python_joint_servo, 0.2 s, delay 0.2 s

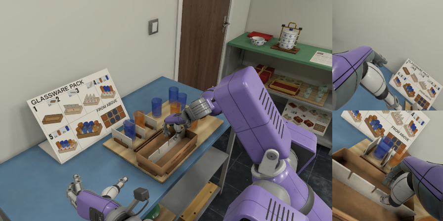R joints 139 50 -87 125 63 -90 80, 531 -143 95, 7 -1 -100, 99 -12 7, 23, tips 15 28 125, 24 66 126, 6 66 125, -10 40 65. L joints 54 70 37 119 88 -71 83, 484 338 317, 52 -79 -33, -84 -54 -5, 96, tips 15 12 123, 21 -106 124, 4 -106 125, -13 -107 122. Torso joints 248. Base. Camera 152 630 815, 39 -73 -56, -87 -49 3
right.servo_j([2.431, 0.873, -1.510, 2.178, 1.103, -1.572, 1.404])
right.gripper.move(0.023)
right.move_thumb(0.015, 0.028, 0.125)
right.move_index(0.024, 0.066, 0.126)
right.move_middle(0.006, 0.066, 0.125)
right.move_ring(-0.010, 0.040, 0.065)
left.servo_j([0.940, 1.228, 0.653, 2.074, 1.529, -1.236, 1.447])
left.gripper.move(0.096)
left.move_thumb(0.015, 0.012, 0.123)
left.move_index(0.021, -0.106, 0.124)
left.move_middle(0.004, -0.106, 0.125)
left.move_ring(-0.013, -0.107, 0.122)
torso.move(0.248)
base.move(0.000, 0.000, 0.000)

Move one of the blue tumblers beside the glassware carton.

right.servo_j([2.457, 0.869, -1.500, 2.080, 1.147, -1.396, 1.051])
right.gripper.move(0.024)
right.move_thumb(0.015, 0.027, 0.125)
right.move_ring(-0.010, 0.040, 0.066)
left.servo_j([0.938, 1.224, 0.653, 2.076, 1.526, -1.236, 1.446])
torso.move(0.249)
